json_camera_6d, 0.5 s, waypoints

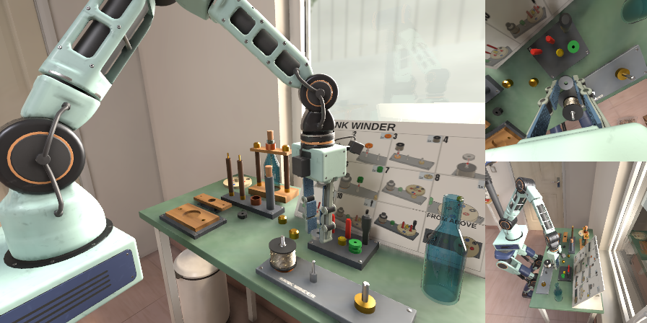R 161 141 565, 9 96 28, 42 22 -88, 33. Base. Camera 1157, -8 -96 -27
{"arm": {"position": [0.161, 0.141, 0.565], "rotation": [0.902, -0.195, 0.385, 0.423, 0.219, -0.879], "gripper": 0.033}, "base": [0.000, 0.000, 0.000]}

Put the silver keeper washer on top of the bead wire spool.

{"arm": {"position": [0.083, 0.115, 0.524], "rotation": [0.758, -0.239, 0.607, 0.648, 0.159, -0.745], "gripper": 0.028}, "base": [0.000, 0.000, 0.000]}
